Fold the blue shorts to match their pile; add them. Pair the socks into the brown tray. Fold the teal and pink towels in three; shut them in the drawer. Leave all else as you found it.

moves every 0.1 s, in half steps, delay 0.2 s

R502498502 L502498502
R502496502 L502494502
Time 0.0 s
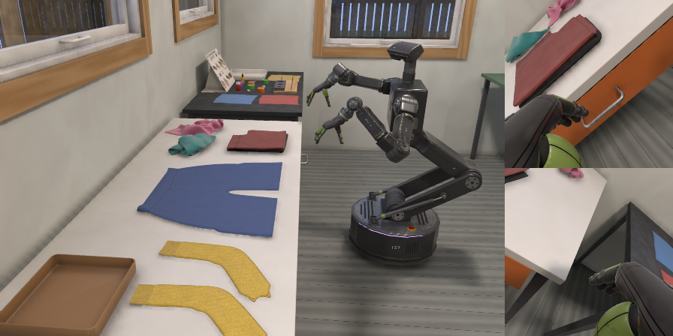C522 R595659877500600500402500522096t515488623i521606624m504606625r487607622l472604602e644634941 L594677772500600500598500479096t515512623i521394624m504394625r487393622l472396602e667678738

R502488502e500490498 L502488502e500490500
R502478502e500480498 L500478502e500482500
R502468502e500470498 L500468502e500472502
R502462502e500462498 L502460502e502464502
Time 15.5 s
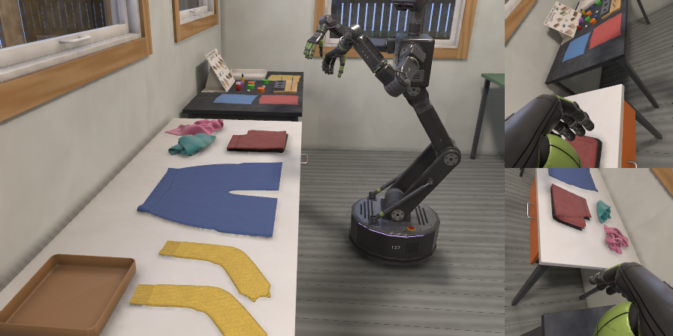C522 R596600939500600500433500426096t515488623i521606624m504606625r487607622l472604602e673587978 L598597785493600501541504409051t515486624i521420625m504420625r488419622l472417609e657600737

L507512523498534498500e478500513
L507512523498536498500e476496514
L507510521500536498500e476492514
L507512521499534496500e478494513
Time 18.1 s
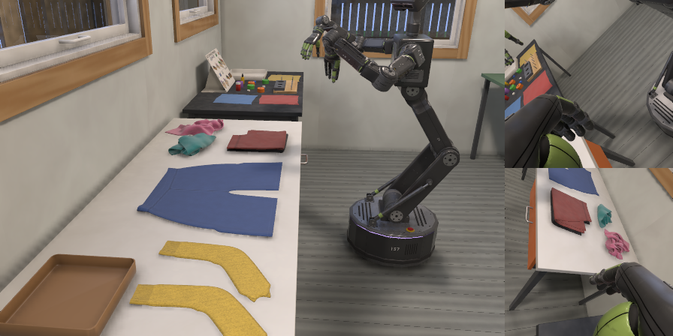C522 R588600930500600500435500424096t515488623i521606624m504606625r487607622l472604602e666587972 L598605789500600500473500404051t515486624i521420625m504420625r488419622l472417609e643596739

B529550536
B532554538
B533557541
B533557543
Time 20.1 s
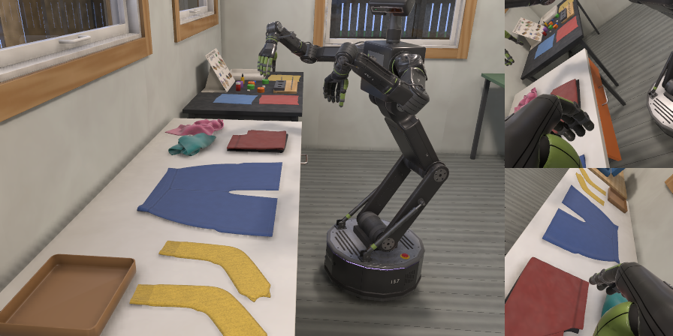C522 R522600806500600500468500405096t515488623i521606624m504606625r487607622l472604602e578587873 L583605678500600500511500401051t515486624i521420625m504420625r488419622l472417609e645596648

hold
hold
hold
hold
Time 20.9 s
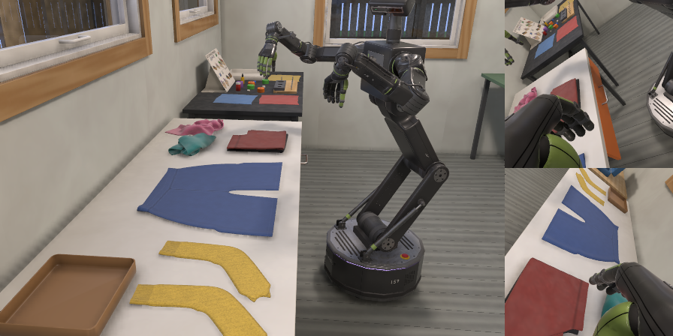C522 R522600805500600500468500405096t515488623i521606624m504606625r487607622l472604602e578587872 L583605677500600500511500401051t515486624i521420625m504420625r488419622l472417609e644596647

B516523500
B519527499
B522531499
B525535499
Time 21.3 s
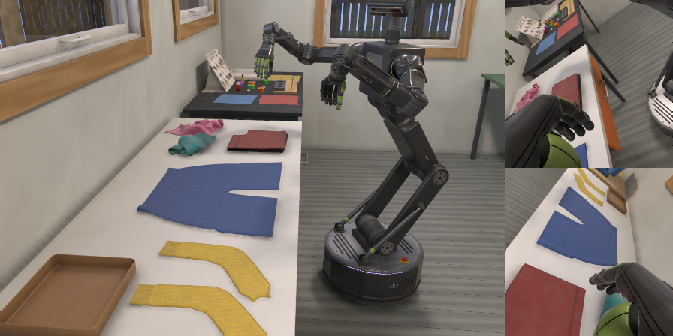C522 R517600796500600500468500405096t515488623i521606624m504606625r487607622l472604602e574587863 L579605667500600500511500401051t515486624i521420625m504420625r488419622l472417609e640596639

B528539500
B530542499
B532546499
B534549499
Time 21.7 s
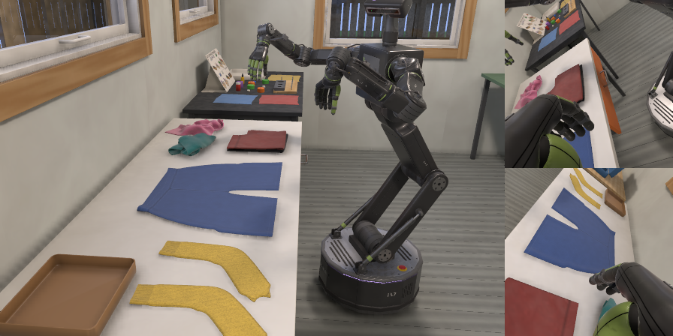C522 R510600778500600500468500405096t515488623i521606624m504606625r487607622l472604602e567587847 L570605650500600500510500401051t515486624i521420625m504420625r488419622l472417609e633596622

B537552499
B538553499
B540556500
B540557499
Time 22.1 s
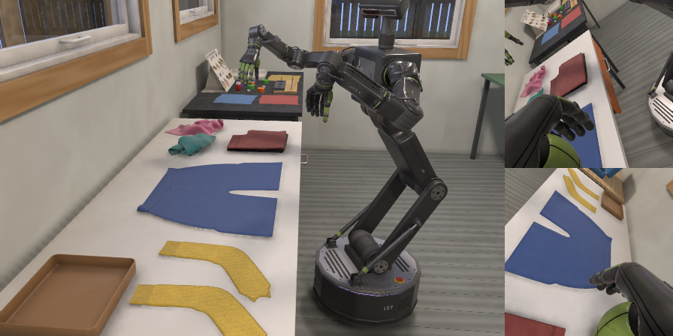C522 R499600754500600500467500406096t515488623i521606624m504606625r487607622l472604602e556587824 L559605626500600500510500400051t515486624i521420625m504420625r488419622l472417609e622596598

B541559499
B542559499
B542559499
B542559499
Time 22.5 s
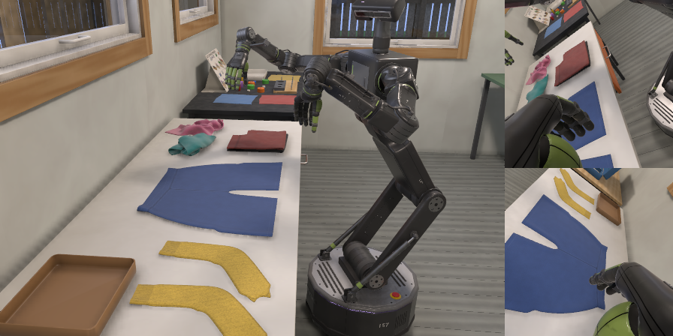C522 R486600726500600500467500406096t515488623i521606624m504606625r487607622l472604602e544587796 L546605597500600500510500400051t515486624i521420625m504420625r488419622l472417609e609596570

B542560499
B541559499
B540557499
B539555499
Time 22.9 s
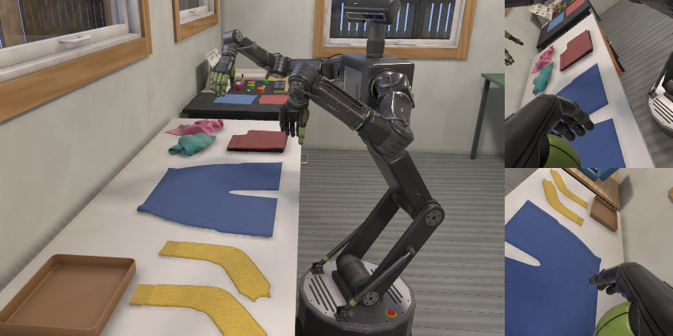C522 R473600697500600500467500406096t515488623i521606624m504606625r487607622l472604602e531587767 L532605568500600500509500400051t515486624i521420625m504420625r488419622l472417609e595596541

B537553499
B536551499
B534548499
B532544499
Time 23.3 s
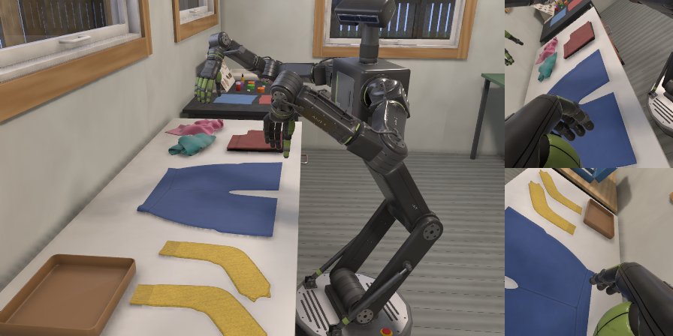C522 R461600670500600500466500406096t515488623i521606624m504606625r487607622l472604602e519587740 L520605541500600500509500400051t515486624i521420625m504420625r488419622l472417609e582596514

B530542499
B527538500
B524534500
B521530499
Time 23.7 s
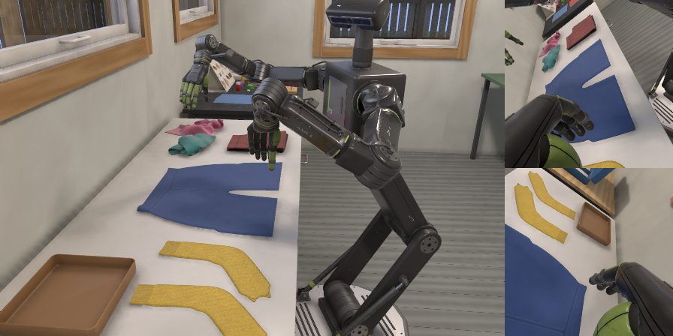C522 R451600649500600500466500406096t515488623i521606624m504606625r487607622l472604602e509587718 L509605520500600501509501400051t515486624i521420625m504420625r488419622l472417609e572596491

B518526499
B515522500
B512517500
B508511500
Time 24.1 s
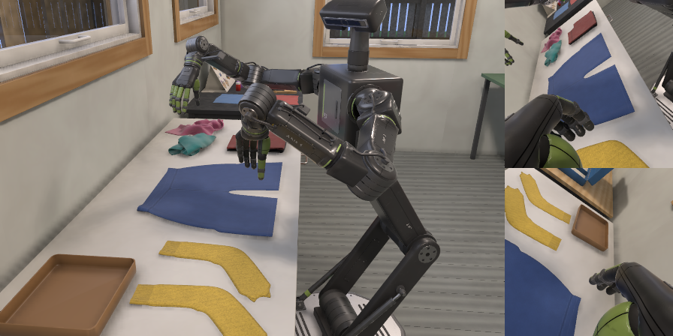C522 R444600635500600500466500406096t515488623i521606624m504606625r487607622l472604602e502587703 L503605506500600501509501400051t515486624i521420625m504420625r488419622l472417609e564596476

B505506500
hold
hold
hold
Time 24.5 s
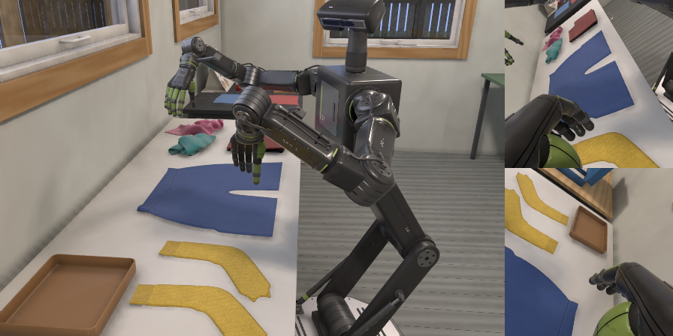C522 R442600630500600500466500406096t515488623i521606624m504606625r487607622l472604602e499587697 L501605501500600501509501400051t515486624i521420625m504420625r488419622l472417609e562596470

hold
hold
R502500500
R502510502e500512498 L502508502e498512500
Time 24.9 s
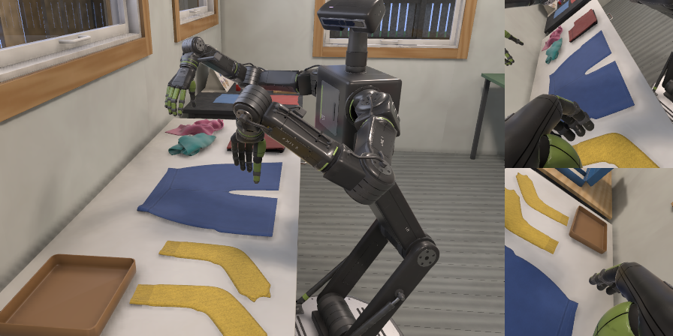C522 R442600631500600500466500406096t515488623i521606624m504606625r487607622l472604602e499587697 L501605502500600500509500400051t515486624i521420625m504420625r488419622l472417609e561596470

R503524503e500526498 L503524503e498528500
R503538503e500540498 L503538503e498540500
R502548502e500546498 L502548502e500546500
R502554502e500550500 L502552500e502548500
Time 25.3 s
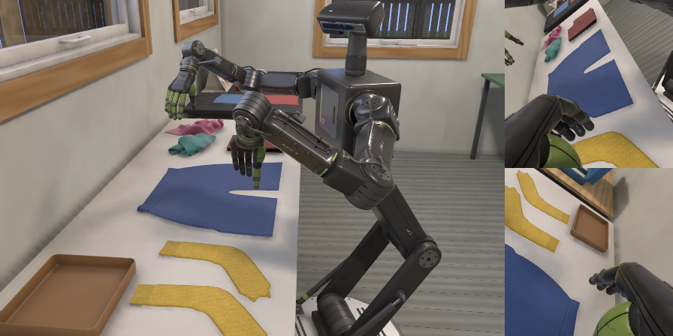C522 R442604631500600500466500406096t515488623i521606624m504606625r487607622l472604602e499590697 L501609502500600500509500400051t515486624i521420625m504420625r488419622l472417609e562599470

R502548502e500548498 L502548500e498548500
R502542502e497546497 L502542502e496546501
R502540502e497544497 L503540503e496546501
R502542502e500544498 L502542502e496546501
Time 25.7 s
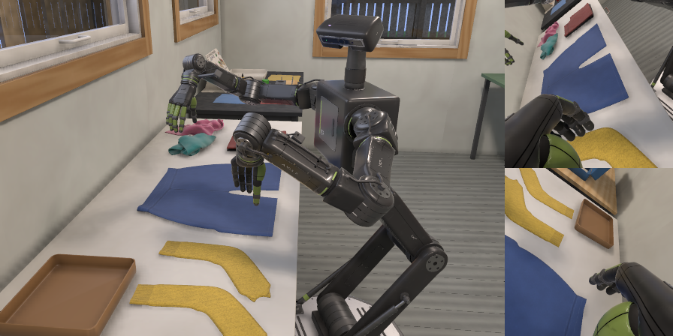C522 R442616631500600500466500406096t515488623i521606624m504606625r487607622l472604602e499600697 L501621502500600500509500400051t515486624i521420625m504420625r488419622l472417609e562609470

R500536502e497540497 L500536502e494544501
R500526502e497534495 L500524502e492536502
L502508502e494518501
hold
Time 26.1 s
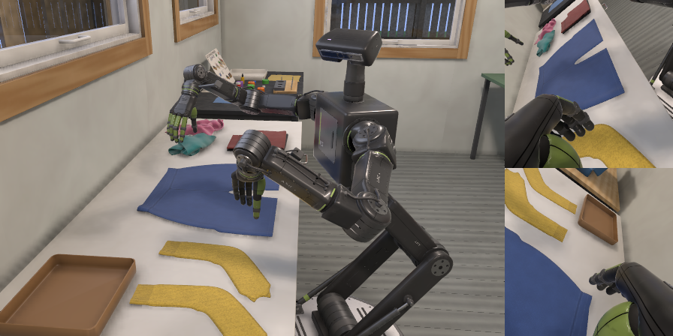C522 R442625631500600500466500406096t515488623i521606624m504606625r487607622l472604602e499610697 L501630502500600500509500400051t515486624i521420625m504420625r488419622l472417609e562619470

hold
hold
hold
R484524485500496502500t500505501i500495501m500494500r500494500l500496502 L508522533500504500500e513496495
R466550469501494506500t500512501i500488501m500488500r500488500l500491505 L513544565500506500500e516504496
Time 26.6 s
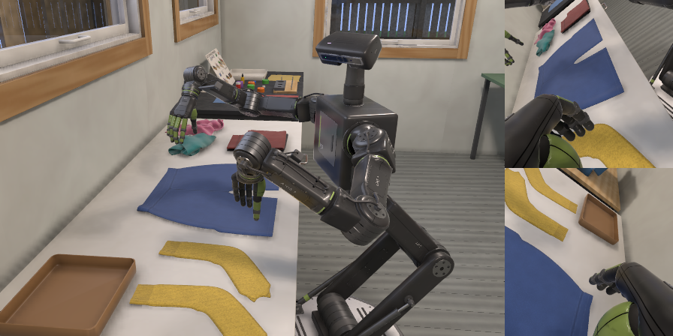C522 R442625631500600500466500406096t515488623i521606624m504606625r487607622l472604602e499612696 L501630502500600500509500400051t515486624i521420625m504420625r488419622l472417609e561621470

R459560464501492506500t500512501i500486501m500488500r500488500 L513552575500508500500e507520503
R459556464502492508500t500512500i500489500m500488500r500488500l501494503 L513552577500508500500e501520504
R459558464502492508500t500512500i500489500m500488500r500488500l501491503 L514550579500508500500e494524508
R461556464502492508500t500512500i500490500m500488500r500489500l501490502 L515550576500508502500
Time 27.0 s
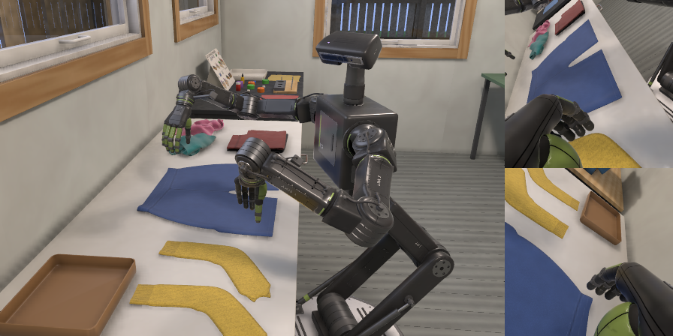C522 R436634625497600501470500405081t515499624i521594626m504595625r488596622l472597606e496615691 L502638512500600500505500400051t515486624i521420625m504420625r488419622l472417609e563623470

R461556466502492508500t500509500i500496500m500498500r500495500l500492501 L515550575502508502500
R461558466501492506500t500503500i500497500m500496500r500497500l500496500 L515550575502508500500
R459556464502492508500t500509499i500494499m500496499r500498500l500498500 L513550577500508500500
R459556464500492508500t501521497i500487499m500492499 L513550577500508500500e473544527
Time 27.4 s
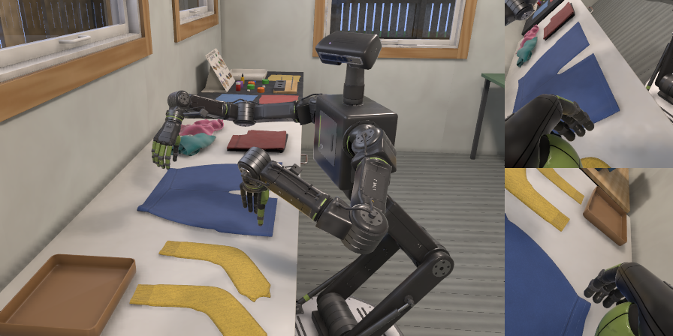C522 R427647617492600502476500403055t515512624i521582626m504583625r488583622l473585609e492619682 L505649529500600500499500400051t515486624i521420625m504420625r488419622l472417609e562628472

R461558464500492508500t500498500i500501500m500499500l500499500 L515550576500510500500
R461556464502492508500m500502501 L515548575500508502500
R459556464502492508500 L515548575500508502500
R464550467502494508500i500502500 L514546569500508500500
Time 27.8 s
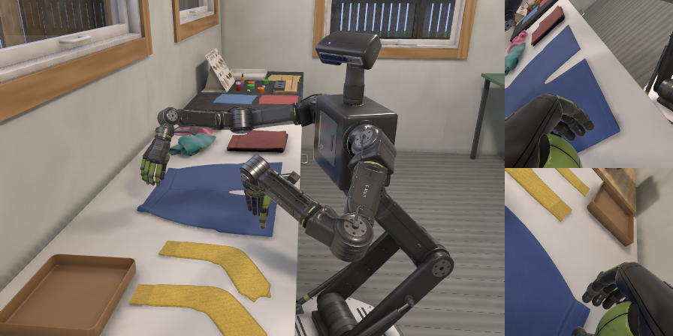C522 R417660609487599502482500402035t516525623i521574625m504577625r488581622l473583609e489623669 L507661546501600499492500400051t515486624i521420625m504420625r488419622l472417609e556637478

R479532480 L510528545
R494508493
L502498502
hold
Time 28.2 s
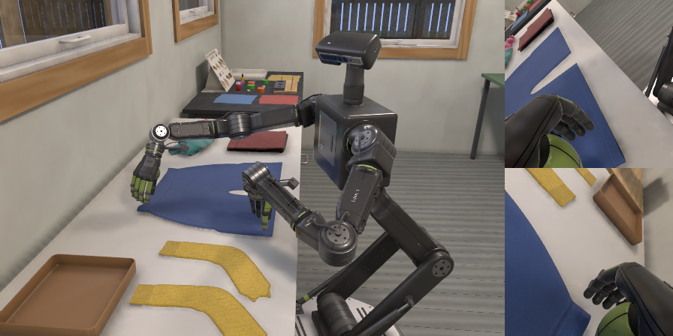C522 R409671602483599503487500401052t515513624i521580625m504580626r488581622l473583609e487622653 L509671559501600499487499401051t515486624i521420625m504420625r488419622l472417609e551644484

hold
hold
hold
L500498502
hold
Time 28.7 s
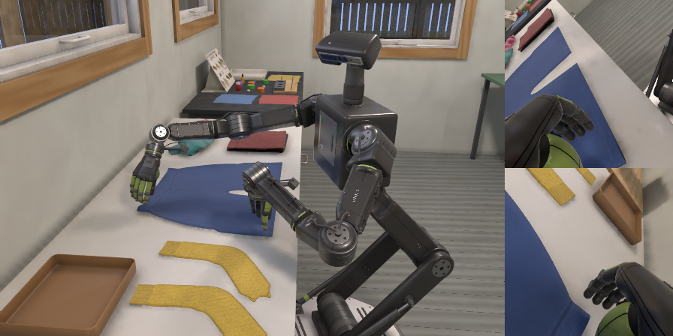C522 R409671602483598503487500401052t515513624i521580625m504580626r488581622l473583609e487622653 L509671559500600500487500401051t515486624i521420625m504420625r488419622l472417609e551644484

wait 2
R502500502 L502500502
R503504503 L502506502
R505508503 L503510503
R505508503 L501510504
R503508503 L501508506502500502500
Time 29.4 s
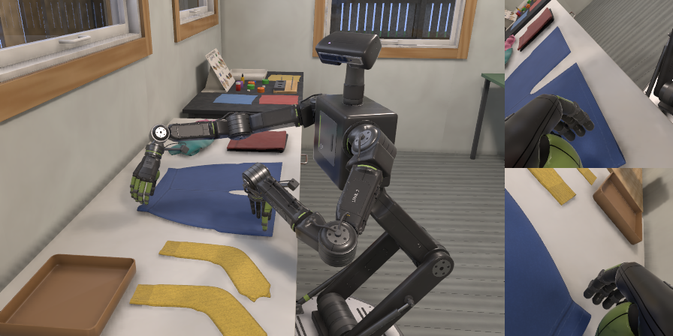C522 R409671602483598503487500401052t515513624i521580625m504580626r488581622l473583609e487622653 L509672559500600500487500401051t515486624i521420625m504420625r488419622l472417609e551645484

R503508503500498500500 L503508505
R504510501 L503508503
R504510501 L503510503
R503508503498500500500 L503510505
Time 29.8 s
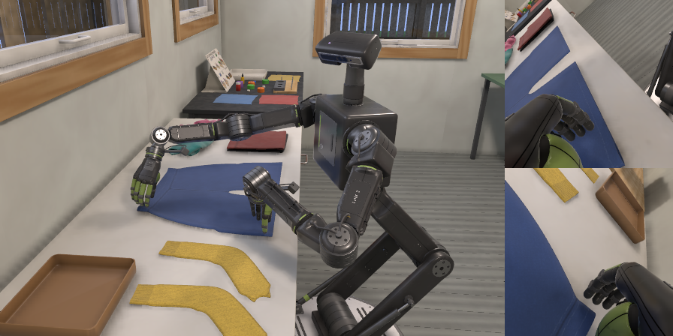C522 R409674603483598502487500401052t515513624i521580625m504580626r488581622l473583609e487623653 L509674560500600501487501401051t515486624i521420625m504420625r488419622l472417609e552646484

R503508503 L503508503
R503508503 L500508502
R504508501 L500510502
R504510499 L502510502
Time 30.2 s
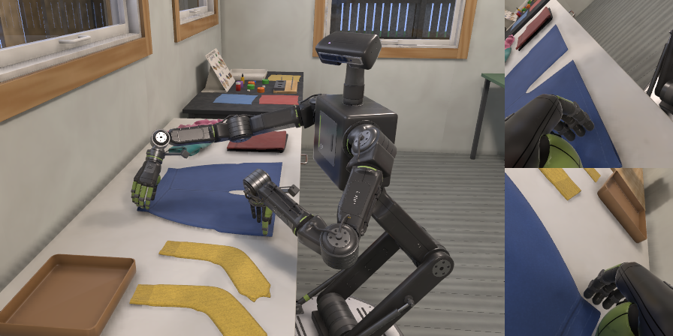C522 R409676603483598502487499401052t515513624i521580625m504580626r488581622l473583609e488625652 L510676561500600501487501401051t515486624i521420625m504420625r488419622l472417609e552647485

R502510500 L502510500
R502508502 L502510500
R502508502 L502510502
R502496502 L502498502
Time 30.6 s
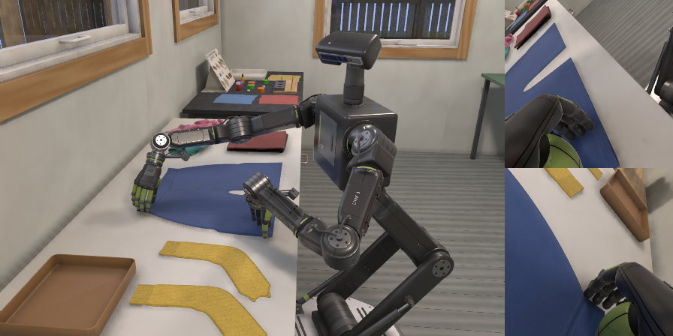C522 R409679603483598502487499401052t515513624i521580625m504580626r488581622l473583609e488625651 L510679561500600501487501401051t515486624i521420625m504419625r488419622l472417609e553648485

hold
hold
hold
hold
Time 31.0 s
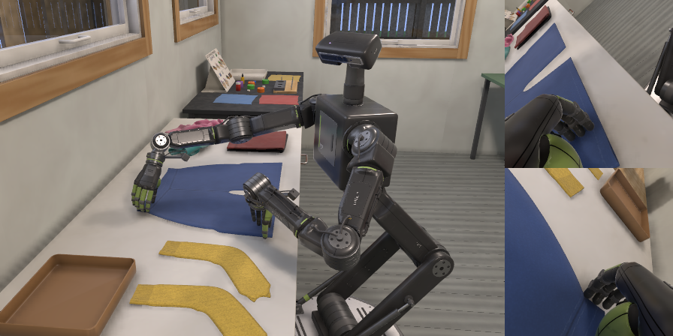C522 R409679603483598502487500401052t515513624i521580625m504580626r488581622l473583609e488625651 L510679561500600501487501401051t515486624i521420625m504420625r488419622l472417609e553648485

Li500499500
hold
R503500503 L500500500
R503504503 L500502500m500500501
R502504502 L502502502
R502504500 L502504502
R502506502
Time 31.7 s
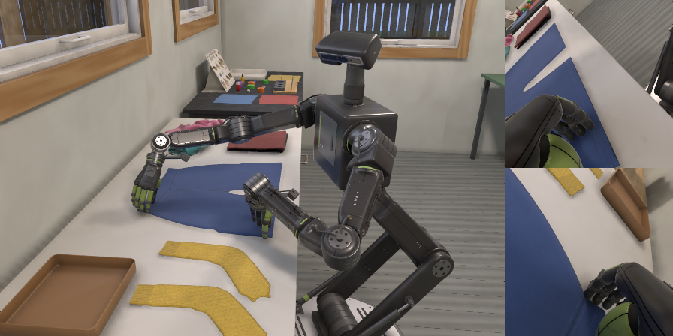C522 R409680603483598502487499401052t515513624i521580625m504580626r488581622l473583609e488625651 L510679561500600501487501401052t515486624i521420625m504420625r488419622l472417609e553648485

hold
Rt500501500
hold
R502506502
hold
Li500500501m500499500
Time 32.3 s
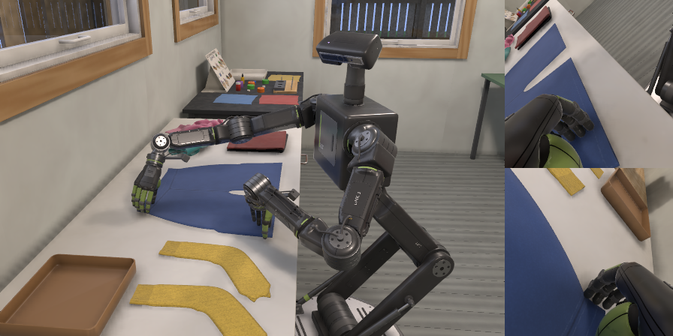C522 R409680603483598502487500401053t515513624i521580625m504580626r488581622l473583609e488625650 L510679561500600501487501401051t515486624i521420625m504420625r488419622l472417609e553648485

hold
Rt500504501i500496500m500496500r500496500l500496500 Lt500496500i500503500m500503500r500504500l500503500
R503506503t500506500i500495500m500495500r500495500l500495500 L500504502t500495500i500506500m500505500r500505500l500505500
R503506505t500505500i500495500m500495500r500495500l500495500 L501504504r500505500l500505500
R503506505t500505500i500495500m500494500r500495500l500495500 L501504504t500496500i500506500m500505500r500505500l500505500
R503506505t500505500i500495500m500494500r500495500l500495500 L503506503t500496500i500506500m500505500r500505500l500505500
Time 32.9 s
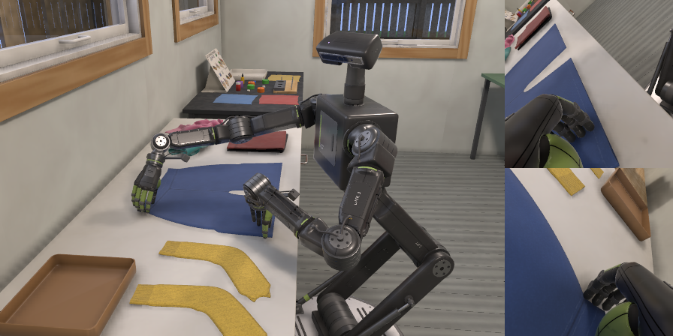C522 R409680603482598502487500401049t515514625i521577625m504577626r488578622l473580609e488625650 L510679561500600502487501401047t515483624i521422626m504422625r488422622l472420609e553648485

R501506506i500495500m500494500r500495500l500495500 L502504502t500496500i500507500m500505500r500505500l500505500
R501506506t500505500i500495500m500494500r500495500l500495500 L502504502t500496500i500506500m500505500r500505500l500505500
R503506505t500505500i500495500m500494500r500495500l500495500 L500506502t500496500i500507500m500505500r500505500l500505500
R504506507t500505500i500495500m500494500r500495500l500495500 L500506502t500495500i500507499m500505500r500505500l500505500
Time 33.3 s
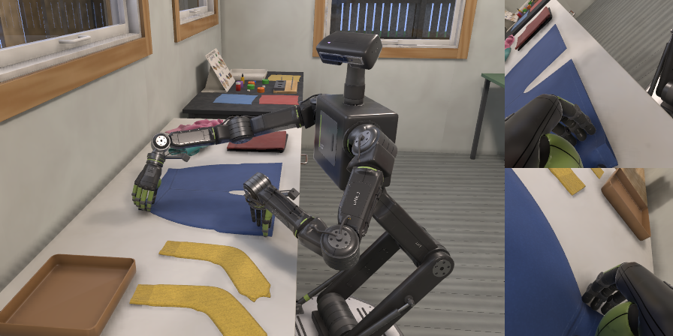C522 R409680604482598502487500401039t515517624i521572625m504571626r488571622l473573609e488625651 L510679562500600502487502401037t515479625i521427626m504427625r488428622l472426609e553649485

Rt500506500i500494500m500494500r500495500l500495500 L502504502t500495500i500507499m500505500r500505500l500505500
R501506506t500506500i500494500m500494499r500495500l500495500 L502504502t500495500i500507500m500505500r500505500l500505500
R501506506t500506500i500494500m500493499r500495500l500495500 L503504503498502500500t500495500m500505500r500505500l501506500
R503506505t501507500i500494500m500494500r500495500l500495500 L503506503t500495500i500506500m500505500r500505500l501506500
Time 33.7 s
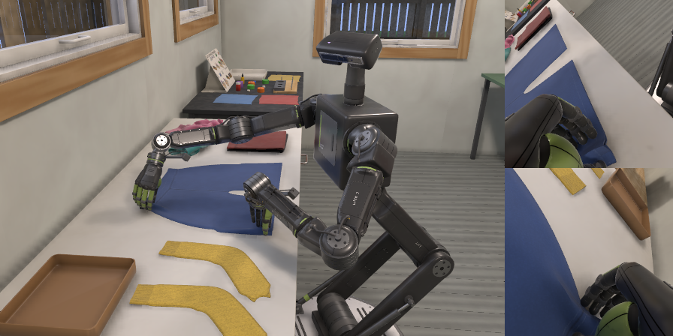C522 R410680605482598502487500401029t515521625i521566626m504564626r488565622l472567609e488626652 L510679563500600501487501401026t515474625i521434625m504433625r488435622l472433609e552649486

R503506505t500507500i500493500m500495500r500495500l500495500 L502506502t500495500i500507500m500505500r500505500l500505500
R501506506t501508500i500493500m500495500r500495500l500495500 L502506502t500495500i501507500m500505500r500505500l500505500
R501506506t501508499i500492499m500494499r500494500l500495500 L502506502t500494500i501508499m500506500r500506500l500505500
R503506505t501509499i500492499m500494499r500494500l500495500 L502506502t500494500i500502499m500506500r500506500l500505500
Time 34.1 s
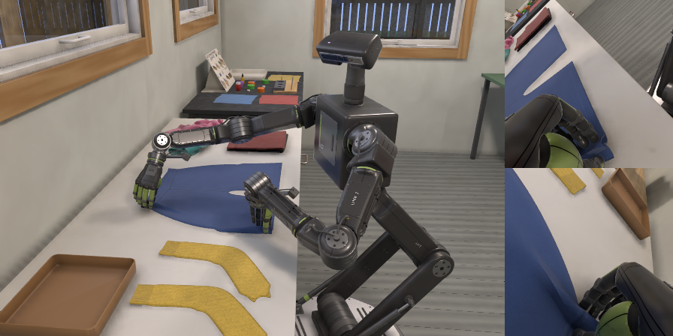C522 R410679606483598502487500401017t514526625i521559626m504556626r488559622l472560609e488626653 L510679564500600501487501401015t515468625i520439626m504438626r488441622l473440609e552649486

R503504505t500508500i500493499m500494500r500494500l500495500 L502506502t500493500m500506500r500506500l500505500
R501504506t501503500i500494499m500495500r500494500l500495500 L504504501t500492499m500506499r500506500l500506500
R501506506t502515496i499491497m500496498l501495500 L504504501t501492498i500503499m500502499r500502500l500503500
Rt503530489i498484493m501491495 Lt502479492i500511496m501506497r500501499
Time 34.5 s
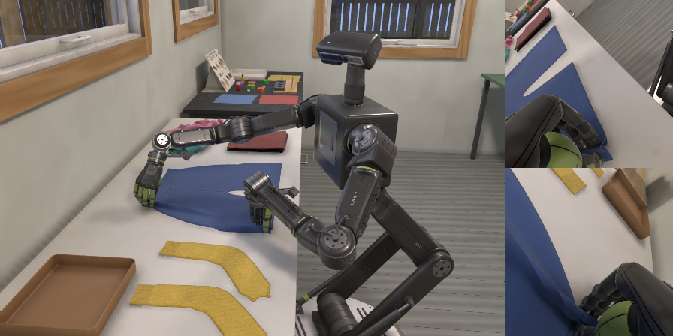C522 R410679606483598502487499401006t514531625i522552626m504551626r488551622l472554609e488627654 L510679565499600501487501401006t515465626i521443626m504444626r488448622l472446609e551649487

Rt505541480i497478489m501488493 Lt504467484i499518493m501510495
Lt506462480i498521491m501512494
hold
L504506499r500501500
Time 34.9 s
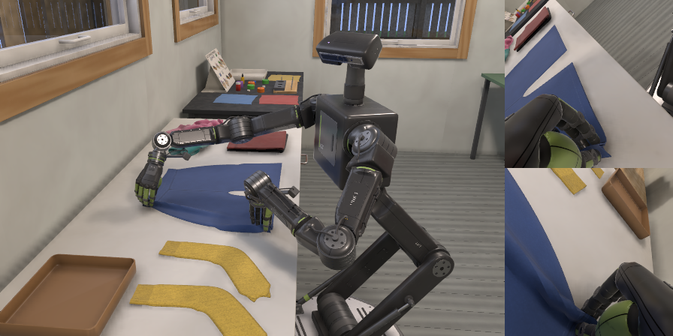C522 R410679607483598502487499401002t514533625i518550625m506550626r488547622l473549609e488627654 L510679565499600501487501401001t514460625i521444625m504444626r487451622l472450609e551649487

Li493517492
hold
Li492513494
hold
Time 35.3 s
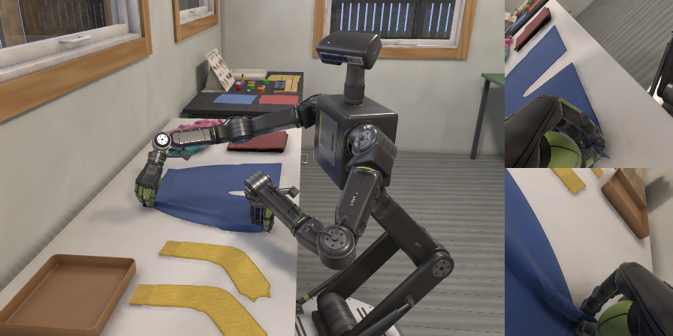C522 R410679607482598501487499401002t515534625i521549625m509551626r488548622l473549609e488627654 L510679565499600501487501401000t515458624i527449624m504445625r487450622l472449609e551649487

Li494515493
L502504500t508466481i499519491
R503504503
R505500503 L502500502498500498500
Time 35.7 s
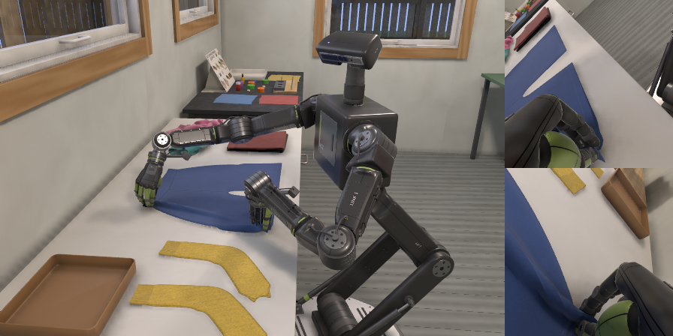C522 R410679607482598501487499401002t515534625i521549625m509551626r488548622l473549609e488627654 L510679565499600501486501401000t511457624i519446625m503444625r487450622l472449609e551649487

R509494502 L503492503496498499500
R509488502500500502500 L503482503
R505484503 L503474505498500498500
R505478505498500502500 L504468507
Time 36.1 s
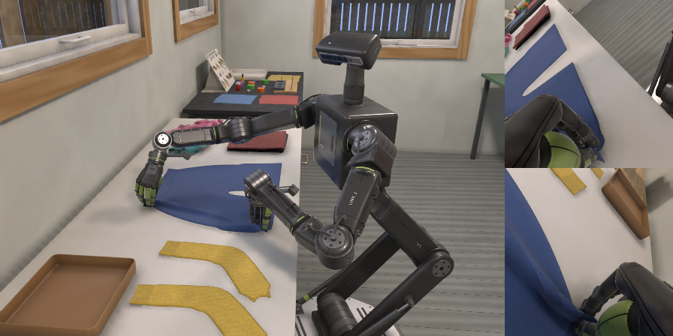C522 R410679607483598502487500401002t515534625i521549625m509551627r488548622l473549609e488627656 L510678565500600499487499401000t510457624i519446625m503444625r487450622l472449609e550649487

R503474505497500505500 L504462509498500500500
R504474509497500505500 L503458514
R504472509497500505500 L502454518498500500500
R503470514495500505500 L505450521
